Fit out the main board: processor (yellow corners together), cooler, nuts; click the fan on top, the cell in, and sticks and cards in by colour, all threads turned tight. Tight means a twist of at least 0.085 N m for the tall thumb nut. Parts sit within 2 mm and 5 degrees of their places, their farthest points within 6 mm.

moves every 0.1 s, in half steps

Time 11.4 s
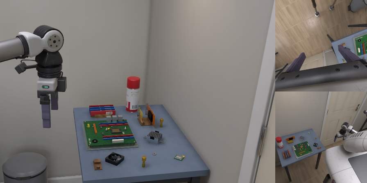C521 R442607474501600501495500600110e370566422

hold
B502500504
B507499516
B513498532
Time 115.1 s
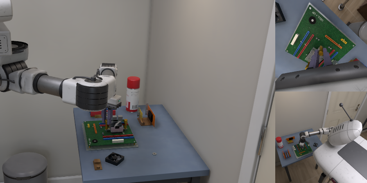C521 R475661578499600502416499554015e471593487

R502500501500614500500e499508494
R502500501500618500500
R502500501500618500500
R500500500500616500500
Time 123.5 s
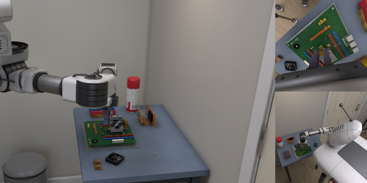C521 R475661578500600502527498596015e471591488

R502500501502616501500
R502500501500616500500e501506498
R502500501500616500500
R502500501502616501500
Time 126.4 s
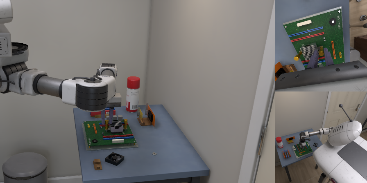C521 R475661578500600502402500478021e471593487

R499500502500476500500
R499500502500448500500
R500500500500418500500
R500500500500398500500
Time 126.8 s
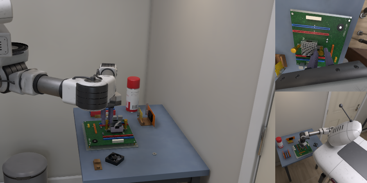C521 R475661578500600502421501439021e471593487

R500500500500388500500
R500500500500384500500e500504500
R500502500500384500500
R500502500500384500500
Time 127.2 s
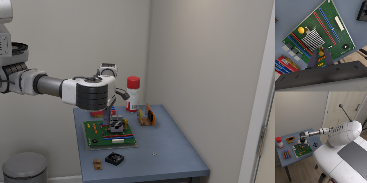C521 R475661578499600502493502400021e471593487

R500500500500384500500
R500500500500384500500
R500500500501384498500e498502496
R500500500501384498500
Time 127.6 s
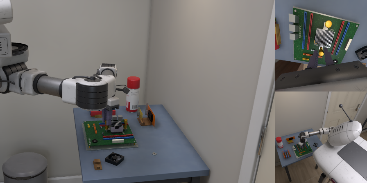C521 R475661578500600502562502422021e471592487

R500500500500384500500
R500498500500382500500
R500500500500382500500
R500500500500384500500e500504500
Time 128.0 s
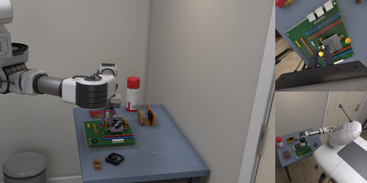C521 R475661578499600502600500506021e471592487

R500500500500384500500
R500500500500384500500
R500500500500384500500
R500500500500384500500
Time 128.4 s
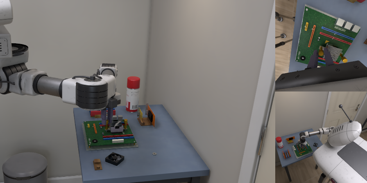C521 R475661578499600502562499578021e471592488

R500500500501384498500
R500500500501384498500
R500500500500384500500
R500500500498384499500e502504501
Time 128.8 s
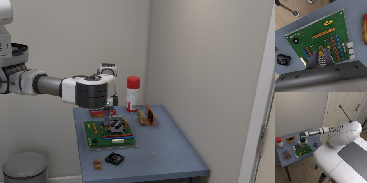C521 R475661578499600502493498600021e471592487

R500500500498384499500
R500500500500384500500
R500500500500384500500
R500500500500388500500
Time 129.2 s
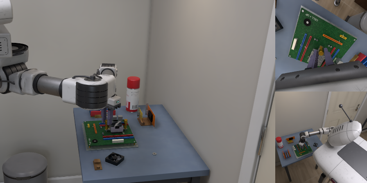C521 R475661578500600502421498561021e471592487

R500500500500406500500
R500500500500432500496
R501500498500464500500
hold
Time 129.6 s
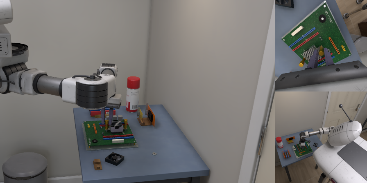C521 R475661578499600502401499513021e471592488

R500500500500498500500
R499500502500500500496
R500500500
R500500500500500500496
hold
R500500500500500500496
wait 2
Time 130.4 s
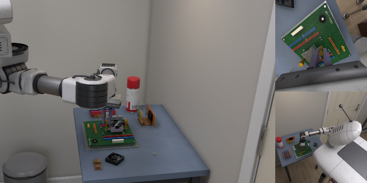C521 R475661578499600502401499513015e471592487

R500500500500524500500e500506500
R500500500500552500500
R500500500500580500500
R500500500500602500500
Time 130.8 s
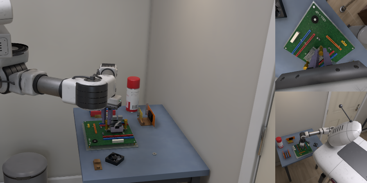C521 R475661578499600502411498545015e471592487

R500500500500614500500e500504500
R500500500500616500500
R500500500500616500500
R500500500500616500500
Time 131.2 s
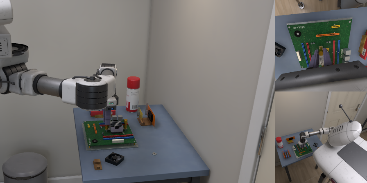C521 R475661578500600502474498596015e471592487

R500500500500616500500
R500500500500616500500e502506501
R500500500502616501500
R500500500502616501500
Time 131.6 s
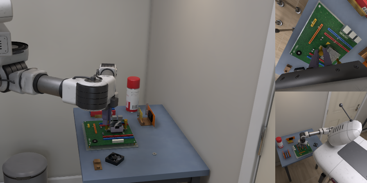C521 R475661578500600502555498584015e471593487

R500500500502616501500
R500500500500616500500
R500500500500616500500
R500500500502616501500
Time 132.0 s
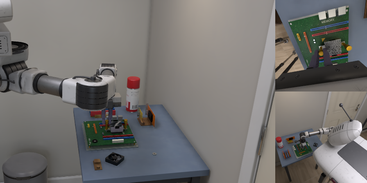C521 R475661578500600502597500525015e471593487

R500500500502616501500
R500500500500616500500
R500500500500616500500
R500500500502618501500
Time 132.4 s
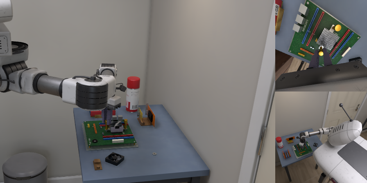C521 R475661578500600502577501436015e471592487

R500500500502616501500
R500500500502616501500
R500500500500616500500
R500500500500616500500
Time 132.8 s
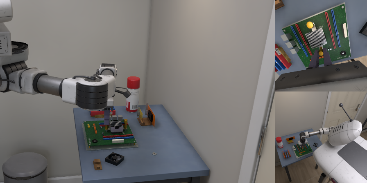C521 R475661578500600502502502400015e471592487

R500500500502616501500e498510496
R500500500502616501500
R500500500502616501500
R500500500500612500500
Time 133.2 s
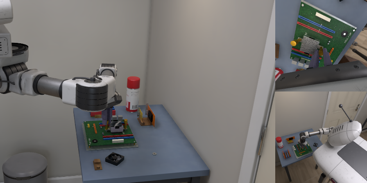C521 R475661578500600502427501432015e471593487

R500500500500594500500
R500500500502568501500
R500500500500536500500
R500500500500512500510
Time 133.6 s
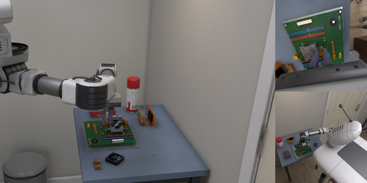C521 R475661578500600502403500477015e471593487

R500500500500502500506
hold
hold
hold
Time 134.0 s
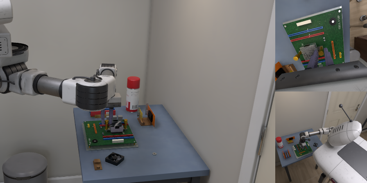C521 R475661578500600502402500478021e471593487

hold
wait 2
R500500500500476500500
R500500500500450500500
R500500500500420500500e500506500
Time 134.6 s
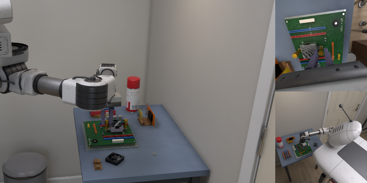C521 R475661578500600502406501467021e471593487

R500500500500398500500
R500500500500386500500
R500500500500384500500
R500500500500384500500
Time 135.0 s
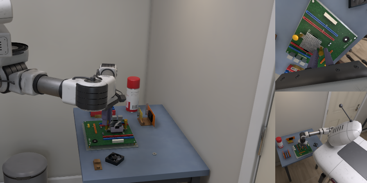C521 R475661578499600502462502407021e471593487

R500500500500384500500
R500500500500384500500e500504500
R500500500500384500500
R500500500500384500500
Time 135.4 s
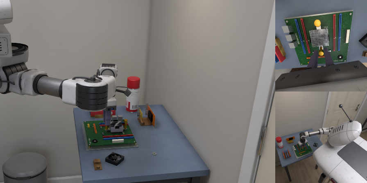C521 R475661578499600502544502410021e471593487

R500500500501384498500
R500500500501384498500
R500500500500384500500
R500500500500384500500e500502500
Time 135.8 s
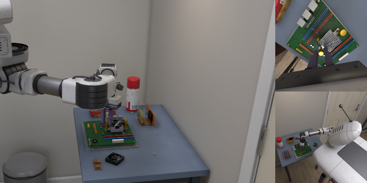C521 R475661578500600502596501474021e471592487

R500500500500384500500
R500500500500384500500
R500500500500384500500
R500500500500384500500
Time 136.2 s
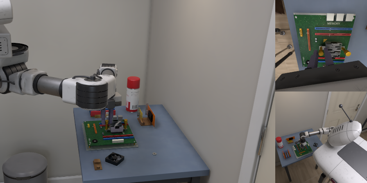C521 R475661578499600502584500555021e471592488

R500500500500384500500e500506500
R500500500500382500500
R500500500500384500500
R500500500501384498500
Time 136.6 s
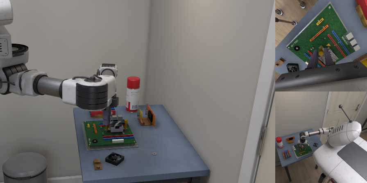C521 R475661578499600502514498599021e471593488

R500500500501384498500
R501500498500384500500
R500500500500384500500
R500500500500384500500
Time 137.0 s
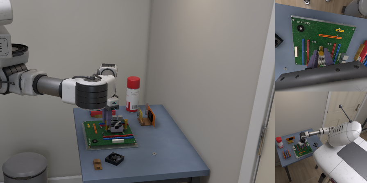C521 R475661578499600502435498576021e471592487

R500500500498388499500
R500500500498406499500
R500500500500432500496
R500500500500464500500
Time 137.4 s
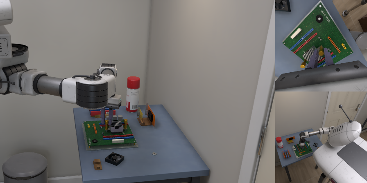C521 R475661578499600502402499518021e471592488

R500500500500488500500
R500500500500498500496
hold
R500500500500500500496
hold
R500500500500500500496
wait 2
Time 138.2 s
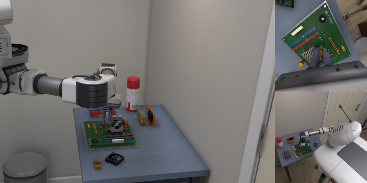C521 R475661578499600502401499513015e471592488

R500500500500524500500
R500500500500552500500
R500500500500580500500
R500500500500602500500
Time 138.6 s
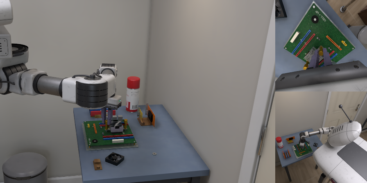C521 R475661578500600502411499545015e471591488

R500500500500614500500
R500500500500616500500
R500500500500616500500
R500500500500616500500e500502497
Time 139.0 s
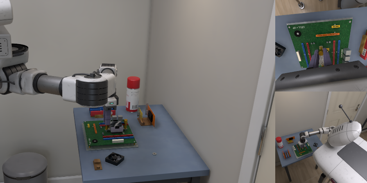C521 R475661578500600502474498596015e471590488

R500500500500616500500
R500500500500616500500
R500500500500616500500
R500500500500616500500
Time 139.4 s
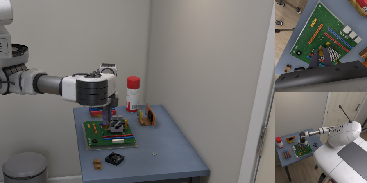C521 R475661578500600502555499584015e471590488

R500500500500616500500
R500500500500616500500e500500497
R500500500500618500500
R500500500500618500500
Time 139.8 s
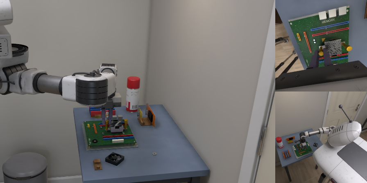C521 R475661578499600502599500515015e471589488

R500500500500618500500
R500500500500618500500
R500500500500618500500e500500497
R500500500500618500500
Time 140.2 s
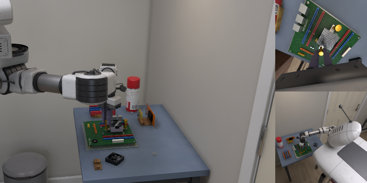C521 R475661578499600502577502436015e471588488

R502500501500618500500
R500500500500618500500
R500500500500618500500
R500500500500618500500
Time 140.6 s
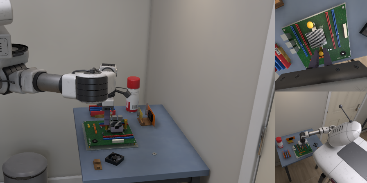C521 R475661578499600502503502400015e471587488

R500500500500618500500e500500500
R500500500500618500500
R500500500500618500500
R500500500500614500500
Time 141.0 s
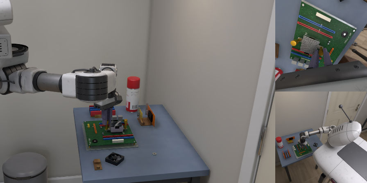C521 R475661578500600502435501424015e471586488

R500500500500594500500
R500500500502570501500
R500500500502540501500
R501500498500516500510
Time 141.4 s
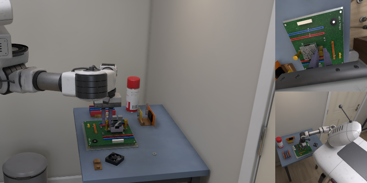C521 R475661578499600502403500475015e470585488

R500500500500502500506
hold
hold
hold
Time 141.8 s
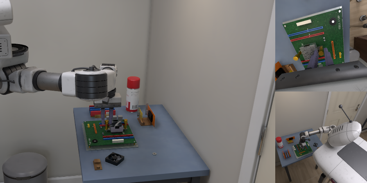C521 R475661578499600502403500477025e470585488

hold
hold
hold
R500486500
R501472498500500500540
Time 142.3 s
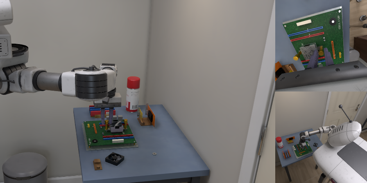C521 R475661578499600502403500477021e470585488

R504462491500496500540
R507466478500490500540
R513488445500474500540
R521514414500458500536e450516426
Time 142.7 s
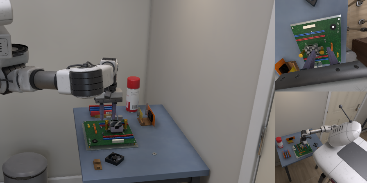C521 R476655572500600502405500468045e466582483

R528528391500448500500e435526413
R529532382500442500500e425528413
R530532381498440499500
R529532382498442499500
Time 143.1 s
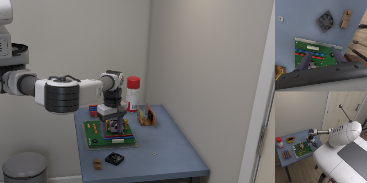C521 R482661549500600502425501434067e451587464

R525528395498448499500
R519524413500456500500
R513520448500472500500
R507518478500488500500
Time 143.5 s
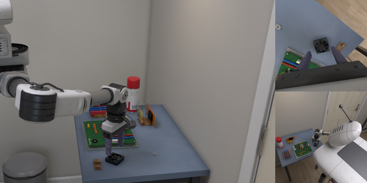C521 R487666531500600503449502414067e438589456

hold
R501502498
hold
hold
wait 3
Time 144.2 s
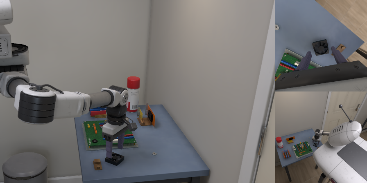C521 R487667530500600502450502413067e438590455

R502514501498498499500
R502528501497498500500
R500534500
R500530500
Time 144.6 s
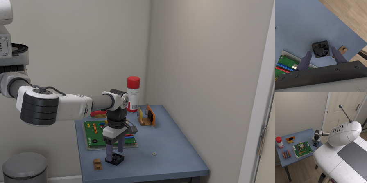C521 R487672530500600501451501413067e440592456

R500518500
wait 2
R500500500500500500495
hold
R500500500500500500495
hold
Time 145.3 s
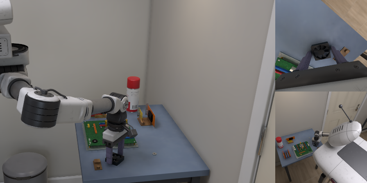C521 R487674530500600501451501413067e440593456

hold
R500500500500500500495
hold
R500500500500500500495
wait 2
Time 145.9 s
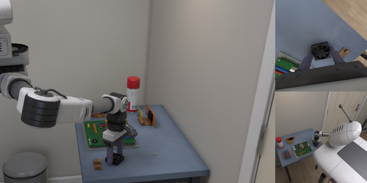C521 R487674530500600501451501413058e440593456

R500500500500500500495
hold
R500500500500500500495
R500500500500500500495
hold
R500500500500500500495
hold
R500500500500500500504
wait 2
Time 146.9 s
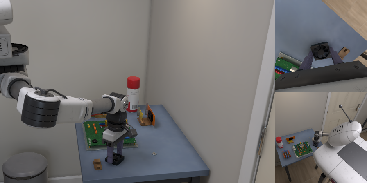C521 R487674530500600501451501413053e440593456

R500488500
R500472500
R500444500
R500422500
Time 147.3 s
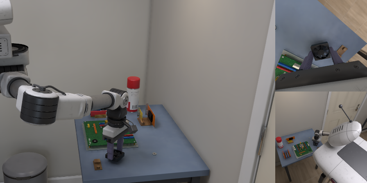C521 R487668530500600501451501413053e439590456

R500412500
R499420504500498500500
R498446526502488501500
R498472553502478501500
